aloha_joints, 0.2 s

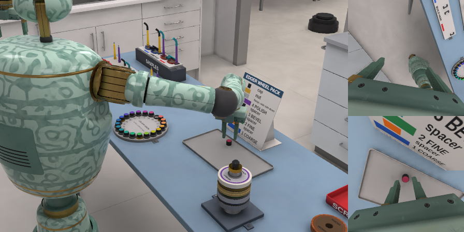R joints 68 67 -77 84 108 -92 37, 462 -466 46, 0 0 -100, 12 -99 0, 32. L joints 156 74 -134 95 153 -131 78, 394 483 336, 0 0 -100, 23 -97 0, 110. Torso joints 385. Base. Camera -941 -879 911, 80 37 -47, 42 -91 0
[2.719, 1.292, -2.344, 1.657, 2.675, -2.285, 1.355, 1.00, 1.184, 1.169, -1.342, 1.462, 1.888, -1.610, 0.648, 0.29, 0.385, 0.000, 0.000, 0.000]

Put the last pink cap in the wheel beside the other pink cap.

[2.718, 1.292, -2.343, 1.657, 2.675, -2.284, 1.354, 1.00, 1.163, 1.153, -1.344, 1.442, 1.867, -1.580, 0.633, 0.29, 0.385, 0.000, 0.000, 0.000]
